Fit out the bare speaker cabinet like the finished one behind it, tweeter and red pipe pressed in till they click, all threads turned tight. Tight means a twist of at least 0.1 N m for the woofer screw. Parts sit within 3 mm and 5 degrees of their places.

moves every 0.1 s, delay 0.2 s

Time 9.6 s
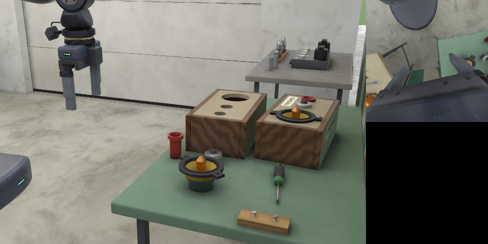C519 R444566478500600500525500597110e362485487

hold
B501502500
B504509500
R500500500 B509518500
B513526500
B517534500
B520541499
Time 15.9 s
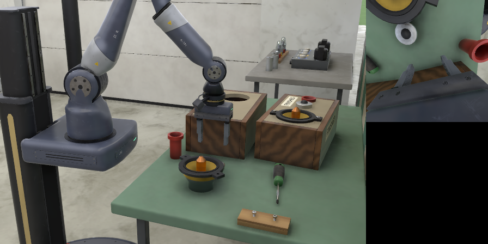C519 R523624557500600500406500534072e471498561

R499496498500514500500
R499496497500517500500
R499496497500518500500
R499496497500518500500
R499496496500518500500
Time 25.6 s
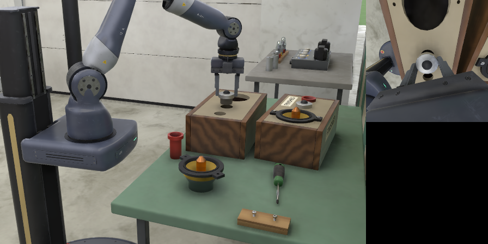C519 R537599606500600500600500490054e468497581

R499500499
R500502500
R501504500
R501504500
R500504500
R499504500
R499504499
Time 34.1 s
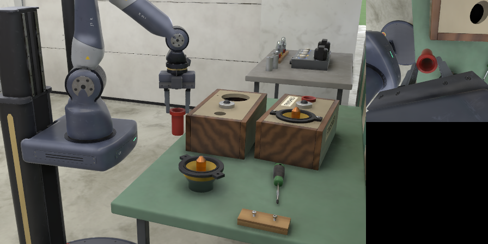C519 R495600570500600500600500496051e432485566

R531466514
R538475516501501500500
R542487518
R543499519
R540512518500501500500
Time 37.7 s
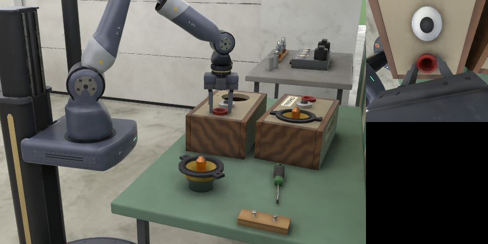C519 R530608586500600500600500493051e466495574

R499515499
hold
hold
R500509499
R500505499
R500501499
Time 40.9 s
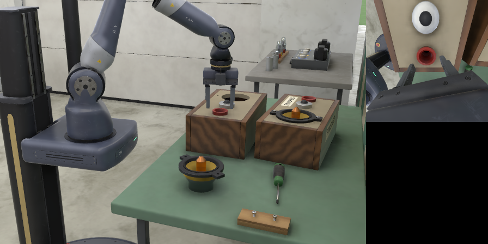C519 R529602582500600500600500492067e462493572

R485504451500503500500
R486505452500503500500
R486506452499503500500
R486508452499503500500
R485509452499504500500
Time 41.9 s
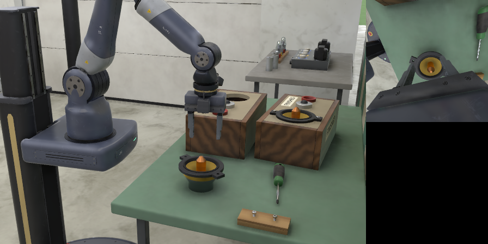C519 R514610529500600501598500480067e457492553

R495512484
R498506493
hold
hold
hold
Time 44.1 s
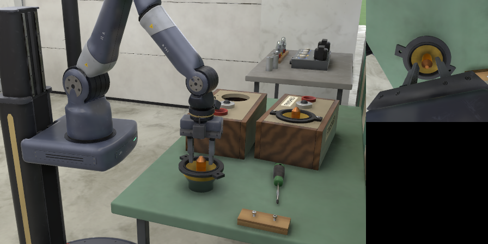C519 R512623518500600500597500478045e465498543

R500501500
hold
hold
R499499500500500500460
R499499500500500500460
R499500500500500500460
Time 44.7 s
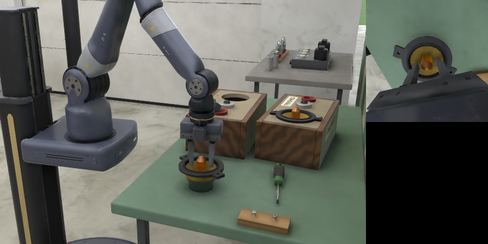C519 R512625518500600500597500478045e466498543

R500500500
hold
hold
R500496500
R500484501500499500500
R501469505500498500500
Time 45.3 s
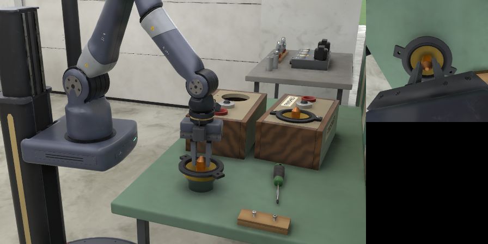C519 R512625518500600500597500478027e466498543

R504456513500497499500
R507452521500496499500
R509456529500495500500
R511463535500495500500
R512468540500495500500
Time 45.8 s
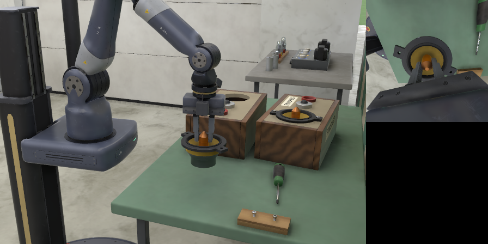C519 R514606525500600500599500483027e457492550

R513471543500494500500
R514475544500494499500
R515477545501494499500
R515479547501494500500
R515482547500494500500
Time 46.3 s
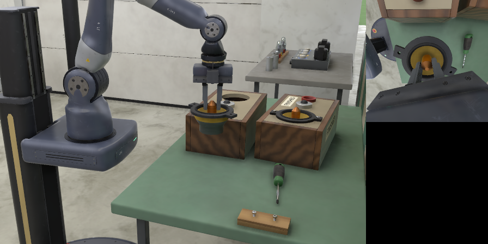C519 R521591548500600500600500494027e450488560

R515484548500494500500
R515486547500494500500
R516487548501494499500
R516489548501494499500
R516490548500494500500
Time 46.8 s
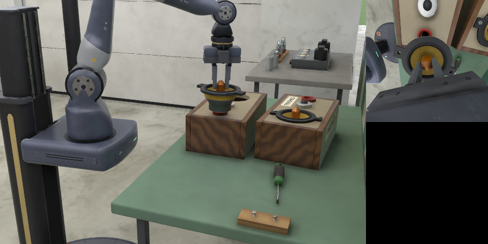C519 R530583575499600499600501505027e452489567

R516492548500494500500
R516494549501494499500
R515495548501494499500
R515497549500494500500
R515500549500495500500
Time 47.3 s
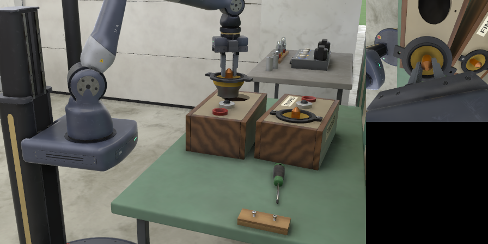C519 R539580602500600500599500517027e461493576

R515503547501495500500
R515508545501495500500
R513518541500495499500
R510526531500496499500
R504527515500497500500
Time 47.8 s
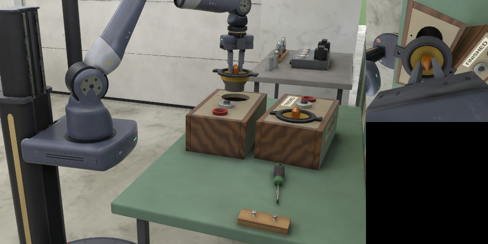C519 R547584629499600500596501527027e473503590

R500526503500497500500
R499521498
R499516498501499500500
R499506498
hold
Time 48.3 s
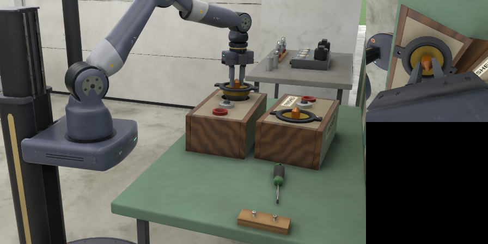C519 R549599636500600500595500532027e479510597

R499496499
hold
R499498499
R498500499
R498501499
R498502500500499500500
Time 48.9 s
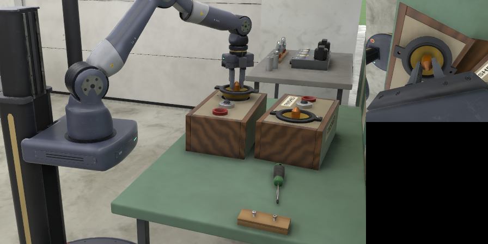C519 R549601635500600500595500532027e480511597

R498502500
R498503499
R499502499
R499502499
R499502499
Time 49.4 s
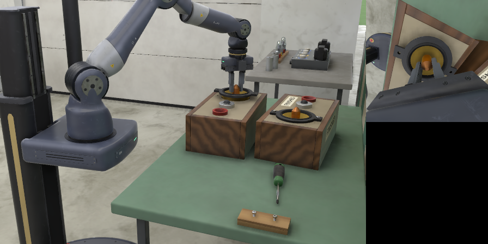C519 R549604635500600500594500533027e480511597

R499503499
R499502500
R499501500
R499499499
R499498499
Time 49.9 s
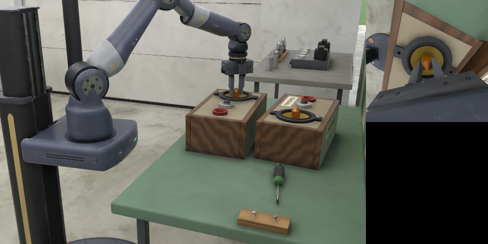C519 R549607636500600500594500533027e481512597

hold
hold
R498499499500500500511
hold
hold
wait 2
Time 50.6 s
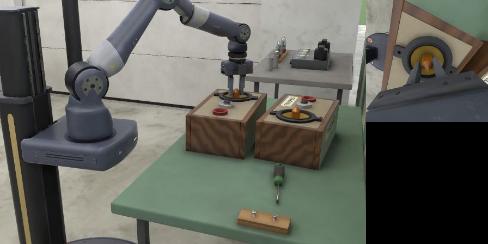C519 R549607635500600500594500533037e481512598

hold
R499485500500496500500
R499471496500492500500
R498471480500488500500
R497479461500486500500
R497488450500484500500
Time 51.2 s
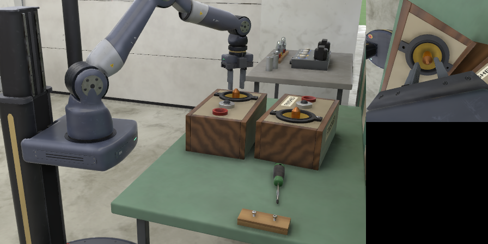C519 R549599634500600500591500541038e480510596

R496496446500482500500
R496502445500481500500
R496503447500481500500
R497504450499482500500
R497505450499481500500
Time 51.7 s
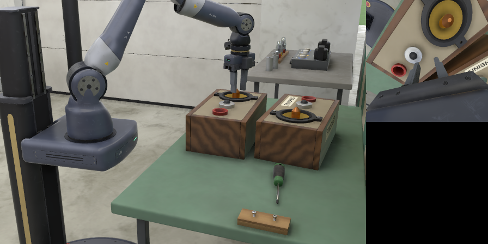C519 R548596606500600501573500568038e474502583

R497506450500481500500
R496506451500481500500
R497506454500481500500
R497507455499481500500
R497507454499482500500
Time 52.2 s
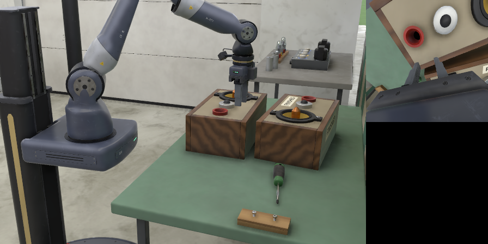C519 R546599579500600500545500589038e473499572

R496507454500482500500
R497508455500481500500
R497508455500481499500
R497508455499481499500
R497508455499481500500
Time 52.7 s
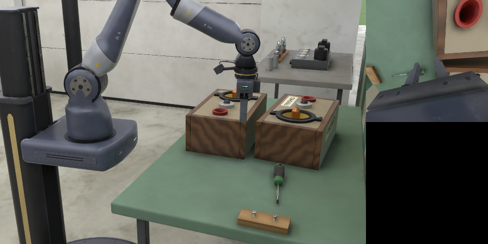C519 R545604554500600500511500599038e474499562

R497509455500481500500
R497510455500482500500
R497510455499482500500
R497510454499481500500
R497511453500481500500
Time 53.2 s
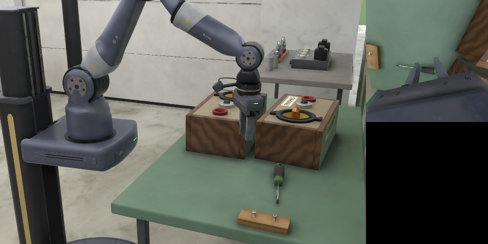C519 R544609529500600500475500597038e476503551

R497512453500482500500
R497513452499481499500
R497514450499481499500
R497515448500482500500
R497517448500482500500
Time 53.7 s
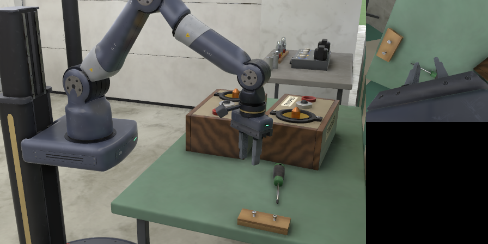C519 R543616503500600500442500582038e480509537

R497520450499483500500
R497521454499485500500
R498521465499488499500
R498519479500492499500
R499510491500496500500
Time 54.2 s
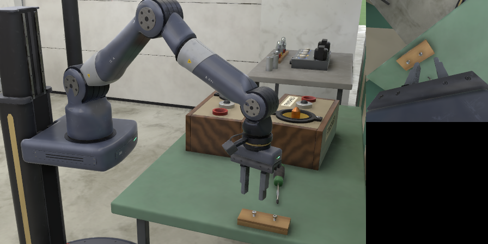C519 R542627476500600500420500560038e484523521

hold
hold
R499499501
hold
hold
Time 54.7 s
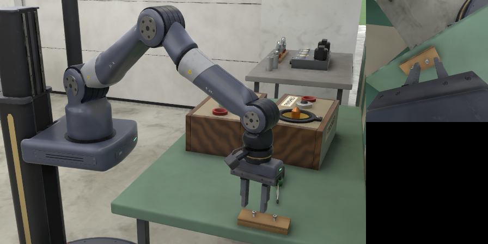C519 R542631472500600500417500556038e485528517

R499499501
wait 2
R500499501500500500482
R500501501
R500504501
R500505501
R500505501
R500505501
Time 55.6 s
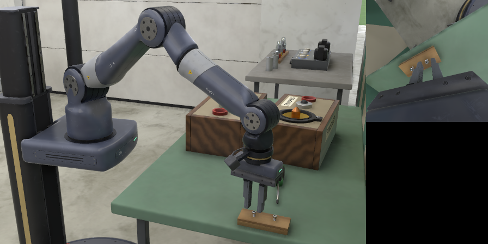C519 R542632472500600500417499556020e485529517

R500504501
hold
hold
R499499500499500499480
hold
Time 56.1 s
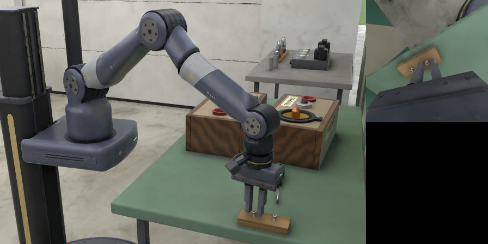C519 R542635473500600500417499556020e486530517

R499499500500500500500
hold
R499499501
R499491503500498500500
R500478506500495500500
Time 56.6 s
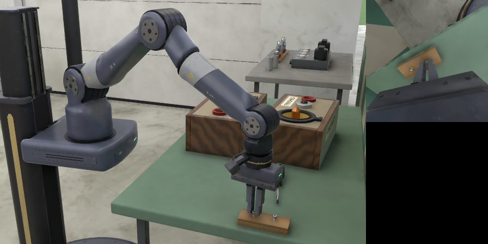C519 R542635472500600500417500556010e486530517

R502471519500491500500
R504471534500489500500
R505473544500487500500
R506477547500486500500
R506479548500485500500
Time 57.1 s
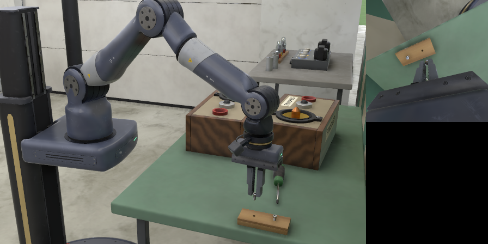C519 R543624481500600500411500545010e484521523

R506480548501485500500
R506482548501485500500
R507483549500484500500
R507483550500483500500
R506484549501483500500
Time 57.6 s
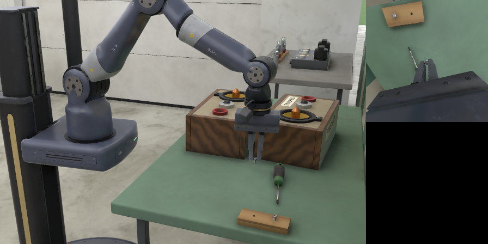C519 R547613507500600500402500518010e481510539

R506485549501483500500
R506486550500483500500
R506487549500483500500
R507486550501482500500
R507487549501482500500
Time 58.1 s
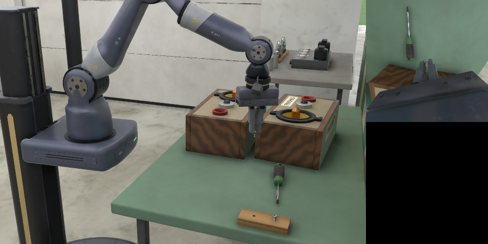C519 R551604538500600499402500482010e478503555

R507487550500482500500
R507488550500483500500
R507489551501483500500
R507490550501482500500
R507491550500483500500
